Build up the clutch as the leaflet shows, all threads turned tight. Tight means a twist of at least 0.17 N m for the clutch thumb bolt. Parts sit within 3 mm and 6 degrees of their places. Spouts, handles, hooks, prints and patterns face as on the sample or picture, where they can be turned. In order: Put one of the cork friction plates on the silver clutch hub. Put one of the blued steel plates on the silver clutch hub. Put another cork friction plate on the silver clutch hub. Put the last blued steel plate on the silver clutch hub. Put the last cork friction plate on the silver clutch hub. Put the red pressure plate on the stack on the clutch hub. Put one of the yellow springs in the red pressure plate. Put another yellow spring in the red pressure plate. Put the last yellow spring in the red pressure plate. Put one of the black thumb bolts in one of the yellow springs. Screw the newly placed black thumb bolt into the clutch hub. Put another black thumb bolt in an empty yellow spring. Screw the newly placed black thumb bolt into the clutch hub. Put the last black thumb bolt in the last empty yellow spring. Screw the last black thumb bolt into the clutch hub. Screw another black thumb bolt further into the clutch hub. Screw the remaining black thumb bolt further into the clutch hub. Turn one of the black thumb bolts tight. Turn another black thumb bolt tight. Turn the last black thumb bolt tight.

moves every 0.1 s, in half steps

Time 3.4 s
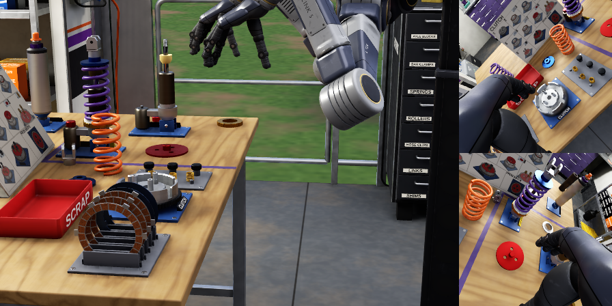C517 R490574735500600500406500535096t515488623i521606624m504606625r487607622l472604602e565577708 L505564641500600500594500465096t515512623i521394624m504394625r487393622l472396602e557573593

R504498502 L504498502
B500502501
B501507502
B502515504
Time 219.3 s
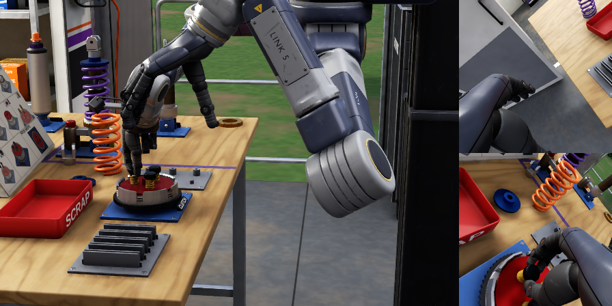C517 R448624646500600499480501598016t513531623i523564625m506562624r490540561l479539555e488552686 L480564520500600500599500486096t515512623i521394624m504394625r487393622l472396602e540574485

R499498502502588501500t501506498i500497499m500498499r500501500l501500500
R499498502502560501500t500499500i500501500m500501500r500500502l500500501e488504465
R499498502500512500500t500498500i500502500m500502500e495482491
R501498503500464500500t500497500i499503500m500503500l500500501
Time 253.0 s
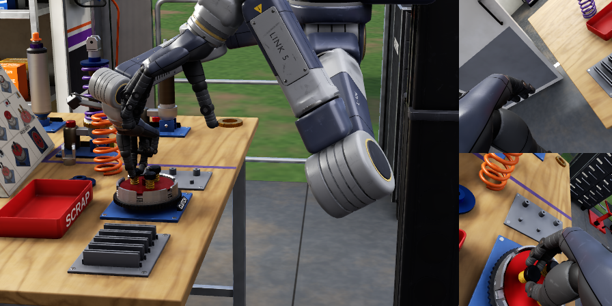C517 R447624646500600500530500595019t510530624i525564625m506565626r490542556l478541551e486558678 L480564520500600500599500486096t515512623i521394624m504394625r487393622l472396602e540574485

Rt500497500i500504500m500504500
R504498502500498500500t502491500i500509500m500509499r500500503l500500503
R504498502500496500500t503492500i499506500m500506499r500499504l500499503
R501496503t504494500i499504500m500503500r500498507l501498506
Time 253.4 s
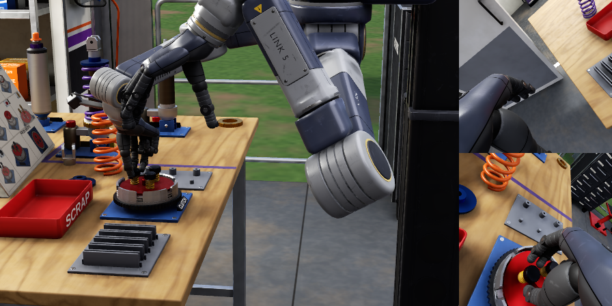C517 R447624646500600500528500596034t512523624i524571625m506573625r490542559l478541553e486558678 L480564520500600500599500486096t515512623i521394624m504394625r487393622l472396602e540574485

R501488503500496500500r500499504l500499503e498484504
R506480502500494500500r500500504l500500503e497474507
R509476504500488500500t501500500r500500502l500500502e497466512
R515478506498482499500r500500502e501462520
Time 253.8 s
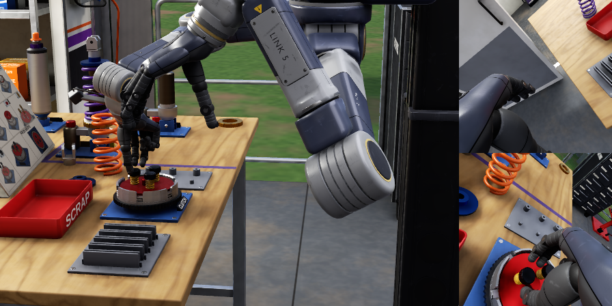C517 R448620646500600501523499597036t515521624i524572625m506573625r490541564l478540557e486553679 L480564520500600500599500486096t515512623i521394624m504394625r487393622l472396602e540574485

R521484511498474499500r500500502e502458522
R527492513500468500500r500500502l501500501e508470529
R529496514500466500500r500499501e512482533
R529498514500464500500e514486534
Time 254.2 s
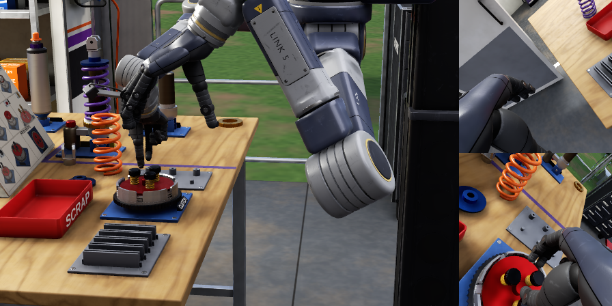C517 R453618648500600500500500600036t515521624i524572625m506573625r490541566l479539559e487546686 L480564520500600500599500486096t515512623i521394624m504394625r487393622l472396602e540574485

R528500511500466500500l500500501e512482529
R524500510500472500500e512490524
R517498507500480500500e509492519
R510500506500484500500t500503500i500498500m500497500
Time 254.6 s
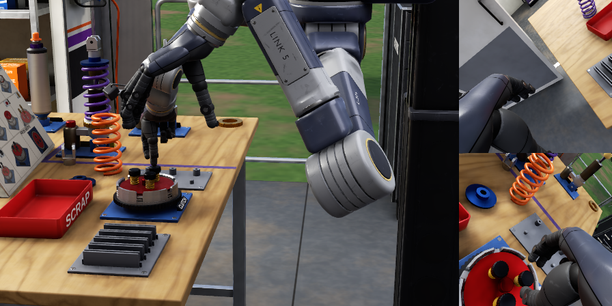C517 R458618650500600500478500598036t515521624i524572625m506573625r490540566l479539560e490543692 L480564520500600500599500486096t515512623i521394624m504394625r487393622l472396602e540574485

R505500504500476500500t500504500i500499500m500498499
R502498501500458500500t501513498i499494499m500493498r500501498l500500498
R502498501498434499500t500502500i500499500m500498500r500501500l500499500e521470533
R501498503498416499500t501511498i499494499m500494499r500500499l500500499
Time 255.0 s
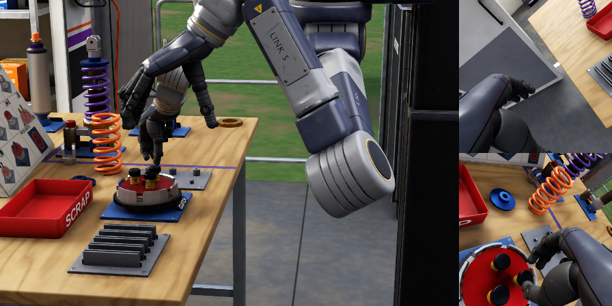C517 R458618650500600500448500585023t516529623i523568625m506567624r490541565l478539559e493539697 L480564520500600500599500486096t515512623i521394624m504394625r487393622l472396602e540574485

R503500503500408500500t499495501i501502501m500502501r500500501l500500501e543456554
R504500502500412500500
R504502502500446500500
R504506502500482500500i500501500
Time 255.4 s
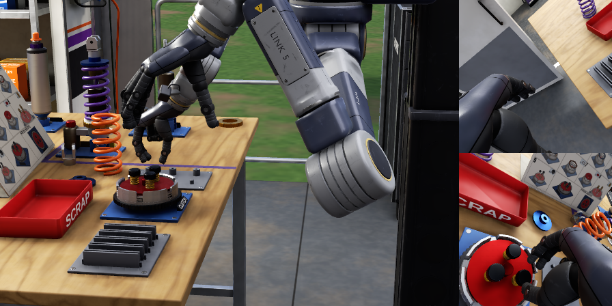C517 R458619651500600500409500542028t515526624i524569626m506569625r490541566l478539559e502532707 L480564520500600500599500486096t515512623i521394624m504394625r487393622l472396602e540574485

R500512500
R500516500e495510496
R502518501e493506495
R504516502
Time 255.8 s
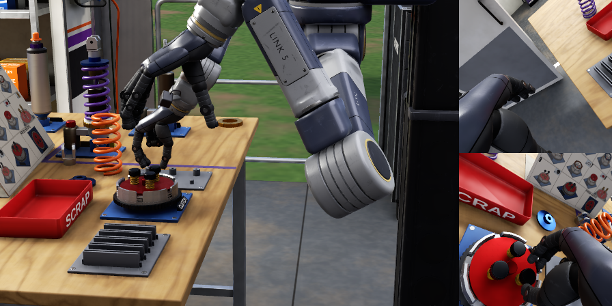C517 R458622651500600500409500541029t515525624i524569625m506569625r490541566l478539560e501533706 L480564520500600500599500486096t515512623i521394624m504394625r487393622l472396602e540574485

R504512502
R504508500
R503504499
hold
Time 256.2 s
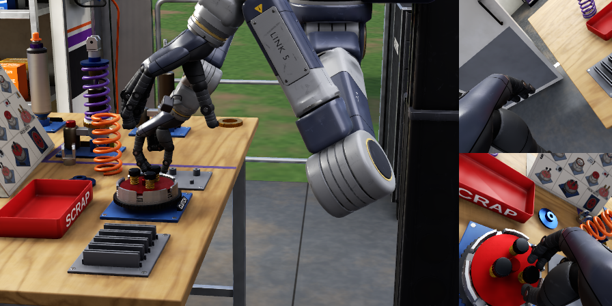C517 R459624651500600500409500542029t515525624i524569625m506569625r490541566l478539560e500535706 L480564520500600500599500486096t515512623i521394624m504394625r487393622l472396602e540574485

hold
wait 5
Rt500504500i500495500m500496500
R504498502499502502500
R504498502499520502500t500504500i500495500m500495500
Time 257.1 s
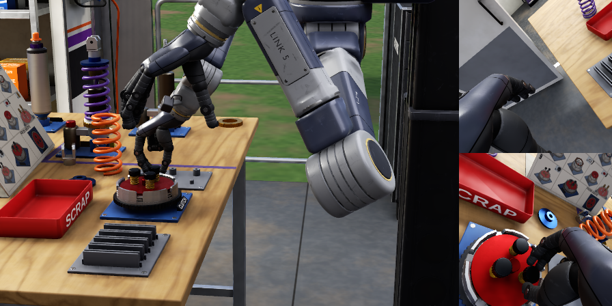C517 R459624651500600500410500544023t515528624i524565625m506566625r490541566l478539560e500535706 L480564520500600500599500486096t515512623i521394624m504394625r487393622l472396602e540574485

R502500501500540500500t500499500i500499500m501500500e479520478
R500500500500566500500t501508498i499496499m500497499r500500499l501500499
R500500500500586500500t502519494i498491497m500492497r500500497l501500497e462544450
R502500501500594500500t503530489i498486495m499487494
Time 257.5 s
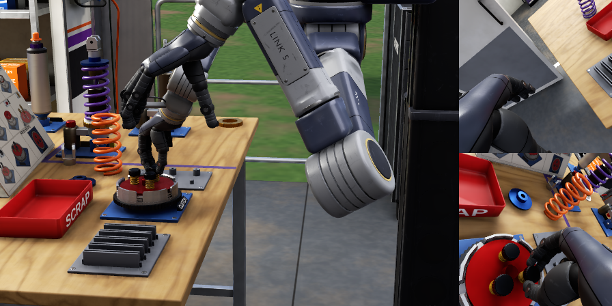C517 R458624650500600499445500584017t514530623i523563625m506563624r490541564l479539558e494542699 L480564520500600500599500486096t515512623i521394624m504394625r487393622l472396602e540574485

R502498501500596500500t504527490r500500497e473548450
R501498503500596500500m499488495r500500497l501500498
R501498503500592500500t503519494i499490497m500491497r500500498e481524457
R501498503500574500500t501506498i499497499m500497499r500500501l500501500e483500467
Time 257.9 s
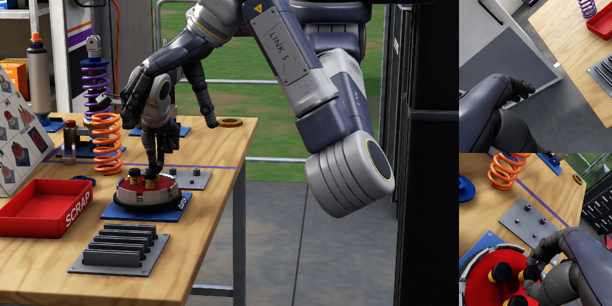C517 R458624650500600499512501599016t514531624i524562625m506563625r490540561l479539555e489551689 L480564520500600500599500486096t515512623i521394624m504394625r487393622l472396602e540574485

R501498503502550501500t500499500i500501500m500501500l500500501
R501498503500508500500t500498500i499502500m500502500
R502498501500468500500t500498500i500503500m500503500
R502500501499436502500e505468519
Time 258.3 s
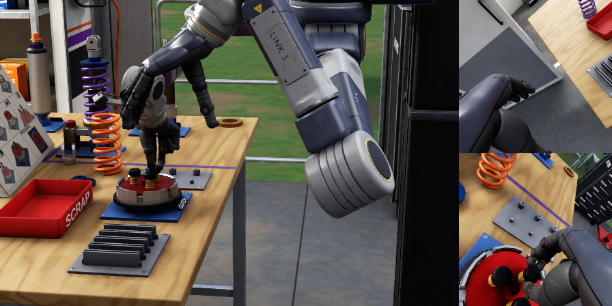C517 R458624650500600500509500600022t514528624i524565625m506566625r490540563l479539557e489550687 L480564520500600500599500486096t515512623i521394624m504394625r487393622l472396602e540574485

R504500502499414502500
R503498503500404500500e517460537
R503500503500404500500e523454544
R503500503500404500500t500499500i500501500r500500501l500500501
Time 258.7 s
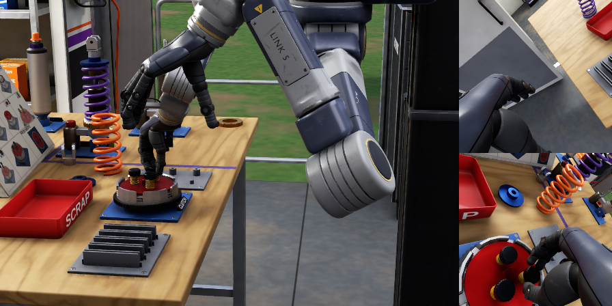C517 R458624651500600500441500581024t514527624i524566625m506567625r490540563l479539557e492541695 L480564520500600500599500486096t515512623i521394624m504394625r487393622l472396602e540574485

R504498502500408500500t501499501i500498501m500497501r500500503l500500503e536452549
R504498502500426500500t502503500i500499500m500499500
R504500502500452500500t502513497i499495499m500495498r499500500l501500500
R502500501500492500500t501503500i500498500m500498500r500500501l500500501
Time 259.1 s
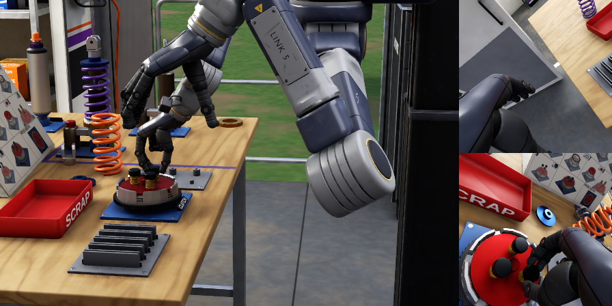C517 R459624651500600500411500545019t515530624i523565625m506564624r490540565l479539559e499533704 L480564520500600500599500486096t515512623i521394624m504394625r487393622l472396602e540574485

R499498502500532500500t500506498i499495499m500496499r499500500l500500499e483512482
R497498501499566502500t501517495i499490497m500492497r500500498l500500498
R498498499499588502500t503527490i498487496m499488495e463548452
R500498500500596500500t505525491i499490496m499491496r500500497l501500497e466548447
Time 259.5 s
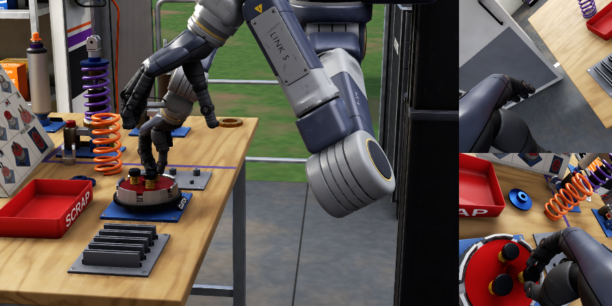C517 R459624651500600500445500584016t512531624i524562625m506562624r490540563l479539557e494540698 L480564520500600500599500486096t515512623i521394624m504394625r487393622l472396602e540574485

R500498500500598500500t506523492i499490497m499491497r500500497e472544452
R500498500500598500500t506520494i499492498m500493498l501501498
R500498500500594500500t504514496i499494498m500495498e485536463
R501498503500576500500t501504499i499498499m500498499r500500501l500500501e488516471
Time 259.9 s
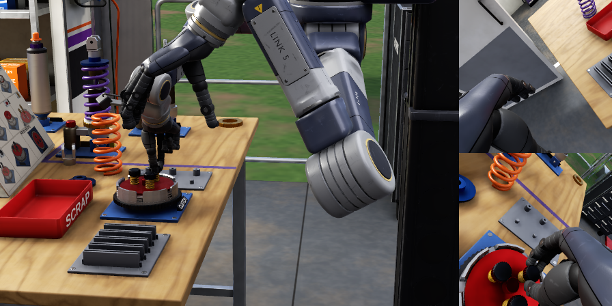C517 R459624650500600500512500599017t513531624i524563625m506563625r490540561l479540555e489549688 L480564520500600500599500486096t515512623i521394624m504394625r487393622l472396602e540574485

R501498503500550500500t500499500i500500499m500500499
R502498501500510500500t500498500i500502500m500502500
R502498501500470500500t500497500i500503500m500503500e500488504
R502500501499436502500t500497500i500503500
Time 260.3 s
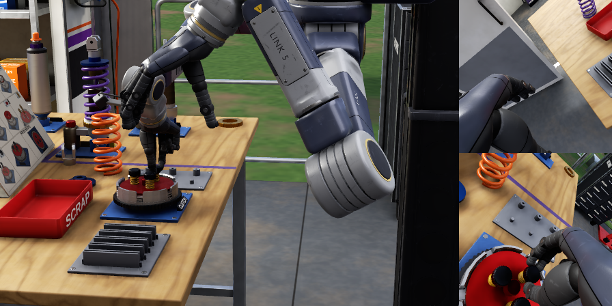C517 R458624650500600500508500600022t512528624i524565625m506565625r490540562l479540556e488549687 L480564520500600500599500486096t515512623i521394624m504394625r487393622l472396602e540574485

R501500503499414502500e510462528
R503498503500406500500
R504498502500404500500t501499500m500501500r500500501l500500501e523454544
R504500502500406500500t502499500i500501500m500502500r500500502l500500502
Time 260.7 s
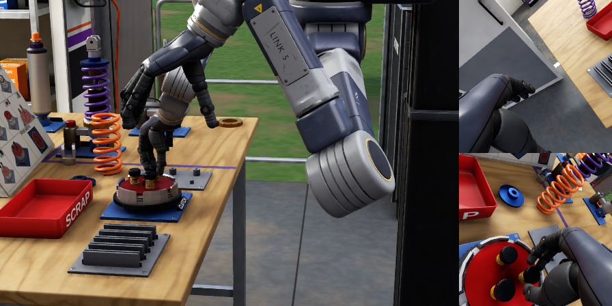C517 R458624650500600500441500580025t513526624i524567625m506567625r490540563l479540557e492540695 L480564520500600500599500486096t515512623i521394624m504394625r487393622l472396602e540574485

R503500503500410500500t503504501i499498501m501497501r500500504l500499503e535454547
R504498502500426500500
R504498502500448500500t501508500i500493500m500492500
R501500503500474500500t500499500i500495500
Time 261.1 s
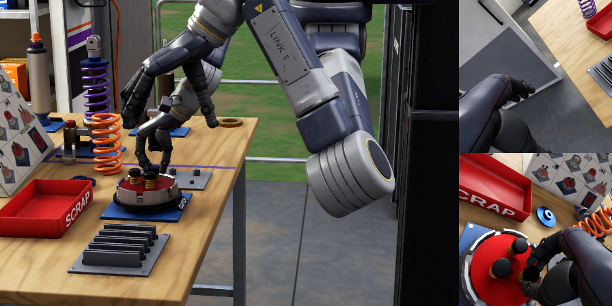C517 R459624651500600500410500543019t515529625i524564626m506563626r490540566l478539559e499532704 L480564520500600500599500486096t515512623i521394624m504394625r487393622l472396602e540574485

Rt500502499i500499499m500499499
Rt501515496i499495498m500495498r500500499l501501499
R503500499498506499500t502527491i498490497m500491496r500500497l501501498e496500494
R503498499499520502500t503534486i498486495m499486493l501500497e486504486
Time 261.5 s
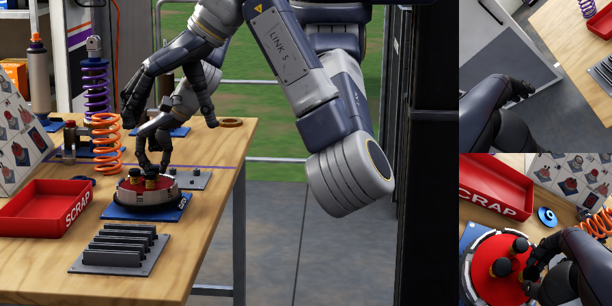C517 R459624651500600500411500545017t515531624i524563625m507562625r490540564l479539558e499532704 L480564520500600500599500486096t515512623i521394624m504394625r487393622l472396602e540574485

R500498500499540502500t503531487i498485495r500500497l501500497
R499498502500566500500t504531487m499485493r500500497e470536464
R499498502500588500500t506531487r500500497l500500498e463544452
R499498502500596500500r500500497l500500498
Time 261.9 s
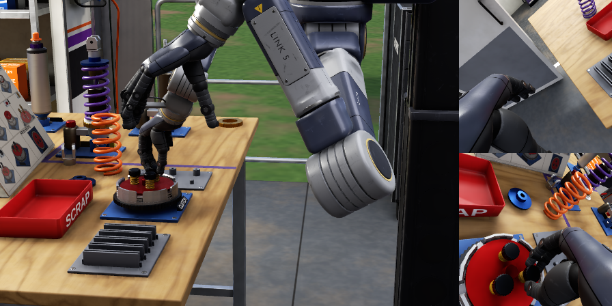C517 R459624650500600499446501584015t512531624i525561625m506562625r490540561l479539555e493539697 L480564520500600500599500486096t515512623i521394624m504394625r487393622l472396602e540574485

R499498502500596500500e472542452
R499498502500598500500t508531487r500501497l500501498
R501496503500594500500
R501498503500576500500e490522472
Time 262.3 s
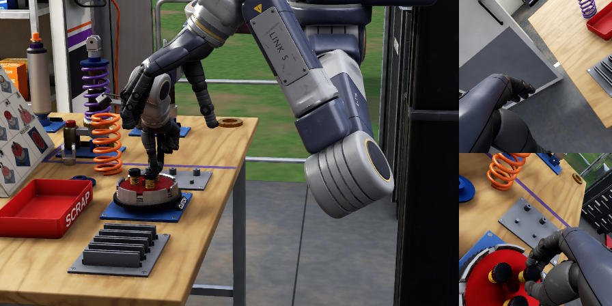C517 R458624650500600499513501599015t511531624i525561625m506562625r490541558l479540553e489548688 L479564520500600500599500486096t515512623i521394624m504394625r487393622l472396602e540574484

R502498501500554500500t507524491i497490496m499489495l500500499e488492476
R502498501500528500500t503508498i499497499m500496499l501500500
Rt500499500i500501500m500501500r500500501l500500501
R502496501500500500500t501498500i500502500m500502500l500500501
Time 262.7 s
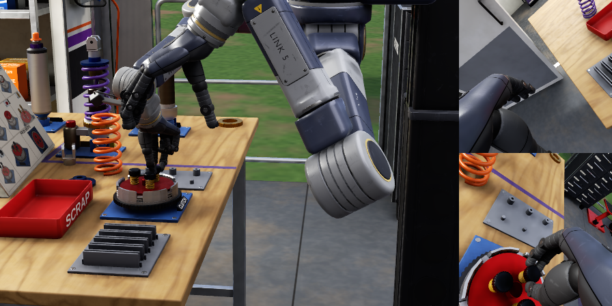C517 R458624650500600500531500595018t511530624i525563625m506564626r490541558l479540553e487548685 L480564520500600500599500486096t515512623i521394624m504394625r487393622l472396602e540574485

R502498501500494500500t501497500i500503500m500503500
R502498501500478500500t501496500i500504500m500503500
R503500503500456500500t502495500i500506500m500505500r500500502l500500502e503480510
R503500503500432500500t503496500i499504500m500503499
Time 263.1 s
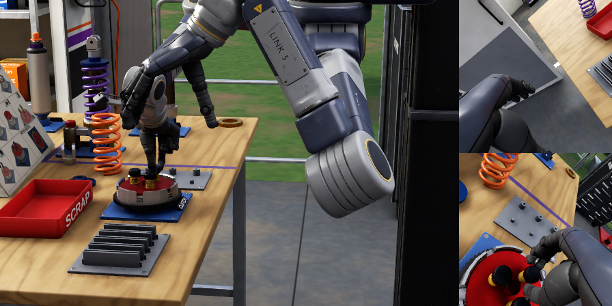C517 R458624651500600500507500600028t512525624i525568625m506569626r490541560l478540554e487545686 L480564520500600500599500486096t515512623i521394624m504394625r487393622l472396602e540574485

R503498503499414502500t503498500i499502500e511462526
R504498502500404500500t502500500r500500502l500500502
R504500502500406500500t501505500i500497500m500497500r500500505l501499505e522456537
R504500502500424500500t500512500i500489500m500489500
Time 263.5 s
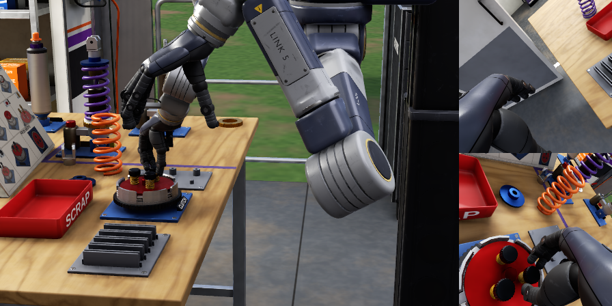C517 R459624651500600500441500581026t515527624i524568625m506568625r491540564l479539558e491537693 L480564520500600500599500486096t515512623i521394624m504394625r487393622l472396602e540574485

R504498502500446500500t500511500
R502498501500472500500t500502500i499500500m500501500
Rt501512496i498498498m500499498r500500499l500500498
Rt502524490i498492496m500493495r500500497
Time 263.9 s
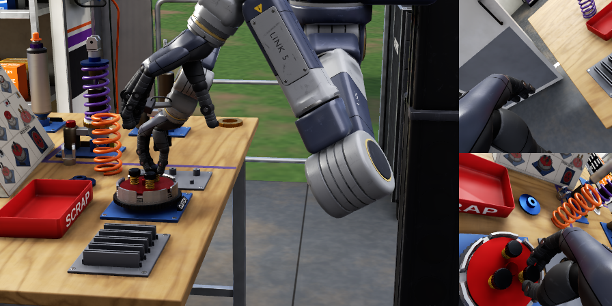C517 R459624650500600500427500568018t515531624i523564625m506564625r491541565l479539559e494533697 L480564520500600500599500486096t515512623i521394624m504394625r487393622l472396602e540574484

R501500503499508502500t502528488i498488495m499489494l501500497
R500498504499526502500t502525489r499500497l501500497e490508487
R498498504500548500500t503528488i498485495m499486495r499500497
R498498504500570500500l500500498e478528465
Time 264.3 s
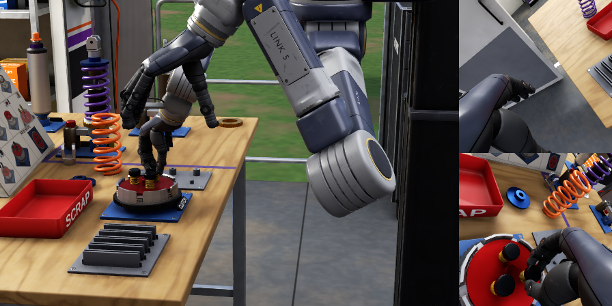C517 R458624650500600500446500584016t512532623i524562624m505563624r490540561l479539556e492536695 L480564520500600500599500486096t515512623i521394624m504394625r487393622l472396602e541574485

R500496504500586500500i498487496m500487495r500500497l500500498
R503498503500594500500
R503498503500592500500t509529488r500501497l500501498e485536468
R503498503500578500500
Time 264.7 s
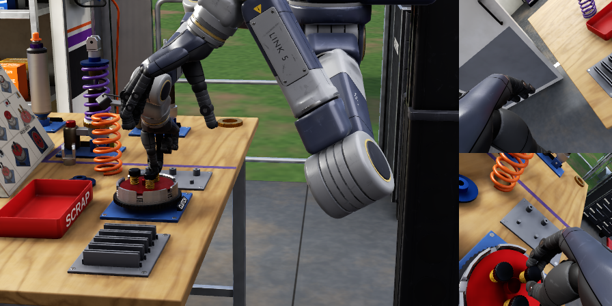C517 R458624650500600500511500599016t510532623i524561624m506564624r490541558l479540553e488544687 L479564520500600500599500486096t515512623i521394624m504394625r487393622l472396602e540574485

R504496502500558500500
R504498502500532500500t511529488m500486494r500501498l500501498
R506498502500512500500
hold
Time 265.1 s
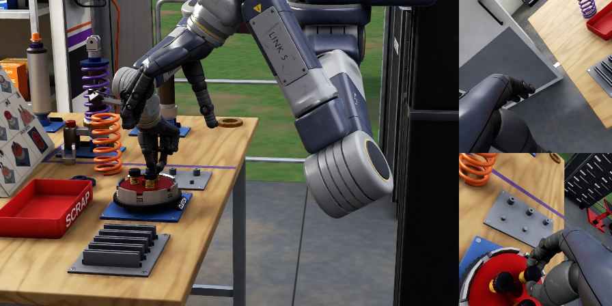C517 R458624650500600500531500595016t510532624i524561624m507564624r490542556l478541551e487548685 L479564520500600500599500486096t515512623i521394624m504394625r487393622l472396602e540574484

hold
R504498502t512529488r500502499l500501500
hold
hold
Rt513530488
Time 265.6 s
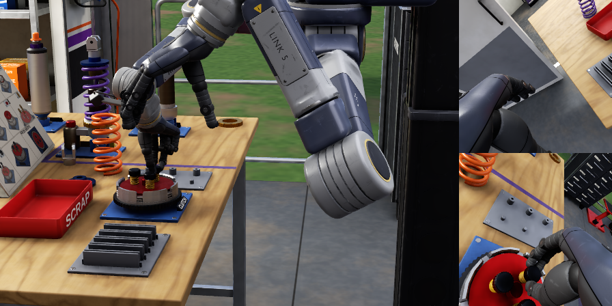C517 R458624650500600500531500595016t511532624i524561624m507564624r490543555l478542551e487548685 L480564520500600500599500486096t515512623i521394624m504394625r487393622l472396602e540574484

Rt511525491i498490497m498488495
Rt505511497i499496499m499495498
Rt499500500i500501500m501500500
R504498502500498500500t499498500i500502500m501502500
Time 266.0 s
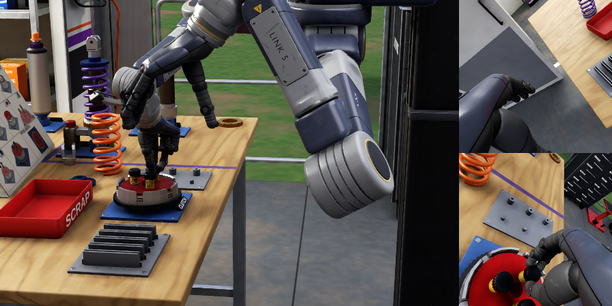C517 R458624650500600500531500595017t511531624i524562625m506564625r490543555l478542551e487548685 L480564520500600500599500486096t515512623i521394624m504394625r487393622l472396602e540574484

Rt500497500i500503500m501503500
Rt500497500i500503500m500504500
R501498503500498500500t502491500i499508500m500507500r500498504l501498502
R499498502500496500500t503493500i499507500m500505500r500499503l500499503
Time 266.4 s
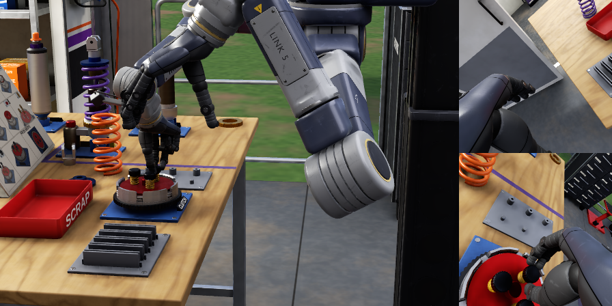C517 R458624650500600500530500595027t511526624i524567625m507569625r490543556l478542551e487547685 L480564520500600500599500486096t515512623i521394624m504394625r487393622l472396602e540574484

R502496501t503495500r500498507l501498505
R503490499499496502500t503498500r500499504
R501482498499494502500m499501501e499476502
R500478496500490500500r500500502l500500502e494460493
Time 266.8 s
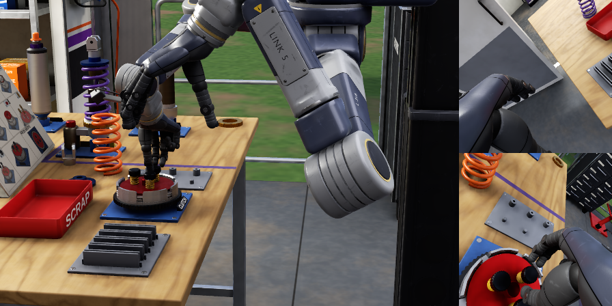C517 R458622650499600500526500596035t515522624i524572625m507572625r490541562l479540556e487545686 L480564520500600500599500486096t515512623i521394624m504394625r487393622l472396602e540574484

R502478490500484500500e493466491
R501482483500474500500r500500502l500500502e496478490
R498488478498468499500r500500502
R497496475500466500500l500500501
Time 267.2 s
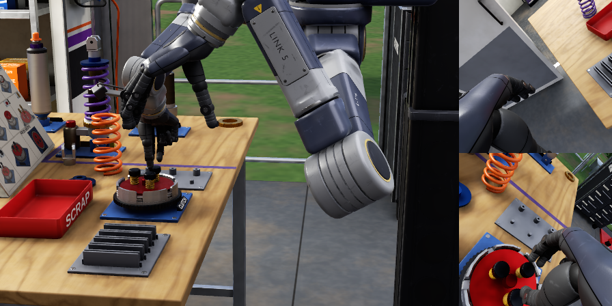C517 R458618646500600500509500600036t515521624i524572625m506573626r490541564l478540558e486539683 L480564520500600500599500486096t515512623i521394624m504394625r487393622l472396602e540574484

R498498473500464500500l500500501
R498500473500466500500r500499501
R498500478500470500500
R500500485500478500500e496490488
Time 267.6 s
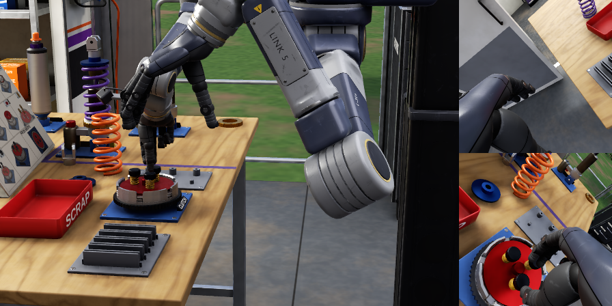C517 R457618641500600500483500599036t515521624i524572625m506573626r490540566l478540559e485538681 L480564520500600500599500486096t515512623i521394624m504394625r487393622l472396602e540574484

R501498492500486500500e499492497
R502498496e501518507 Le493504501
R503500499e507548520
Re509568519
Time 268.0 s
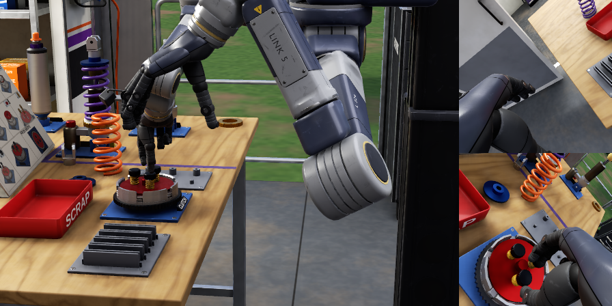C517 R457618639500600500477500597036t515521624i524572625m506573626r490540566l478540559e485542682 L480564520500600501599500486096t515512623i521394624m504394625r487393622l472396602e539575484

R501498503499500502500e512566518
Re514566512
R504500502500492500500t500501500m500499499
R504500502500478500500t501510498i500496499m500494498r500500499l501500499
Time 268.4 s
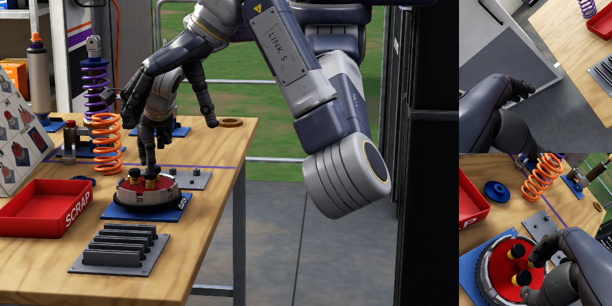C517 R457618639500600500474500597036t515521624i524572625m506573625r490540566l478540559e488554685 L480564520500600500599500486096t515512623i521394624m504394625r487393622l472396602e539574485

R502500501500460500500t500501500i500501500m500499499r499500500l501499500
R502500501500440500500t501511498i500495500m500494499r500500499l501500499
R503500503500428500500t499498501i500500501m500500501r500500501l500500501e518464546
R503498503499426502500t500504500i500498500m500498500r500501500
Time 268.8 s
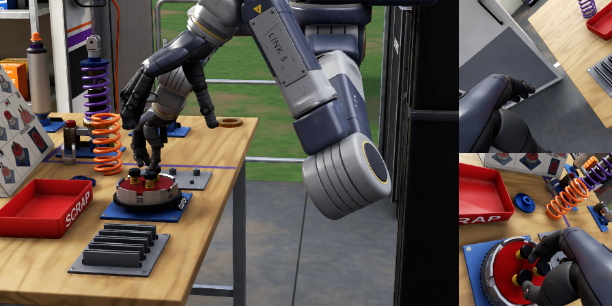C517 R457618639500600500437500578024t516529623i524569625m506568624r490540565l479539559e491549692 L480564520500600500599500486096t515512623i521394624m504394625r487393622l472396602e539575485

R502498501500426500500t499495501m500502501r500500501
R502498501500424500500e536466554
R502500501498424499500
R504500502498424499500e548462557
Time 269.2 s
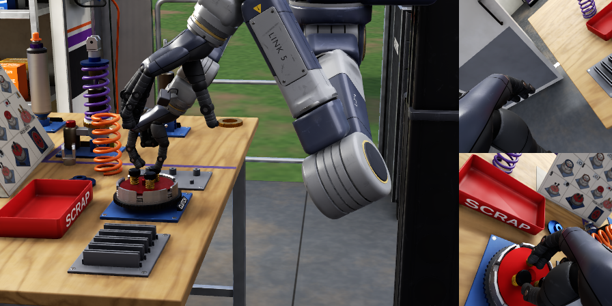C517 R457618639500600500405500531029t515525624i524569625m506569625r490540566l479539560e498542704 L480564520500600500599500486096t515512623i521394624m504394625r487393622l472396602e539574485

R503500503500426500500
R501498503500426500500e544456540
R502498501498424499500e537446526
R502500501498424499500e523430507
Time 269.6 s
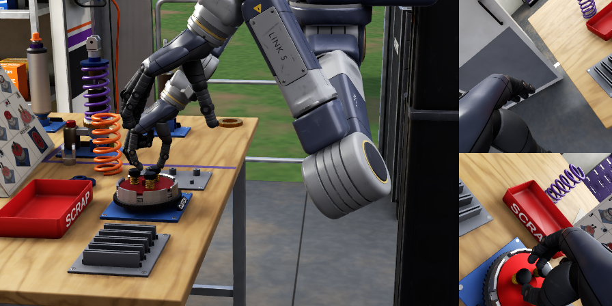C517 R457618639500600501404501474029t515525624i524569625m506569625r490540566l479539560e508532713 L480564520500600500599500486096t515512623i521394624m504394625r487393622l472396602e539574485

R502500501498426499500
R500498500497450501500
hold
R500498500500496500500
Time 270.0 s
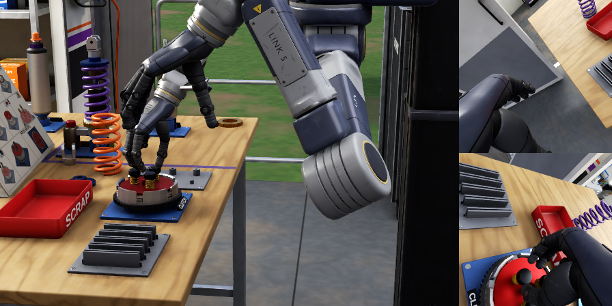C517 R457618639500600500420500441029t515525624i524569625m506569625r490540566l479539560e508519709 L480564520500600500599500486096t515512623i521394624m504394625r487393622l472396602e539574485

hold
hold
hold
hold
R499500502
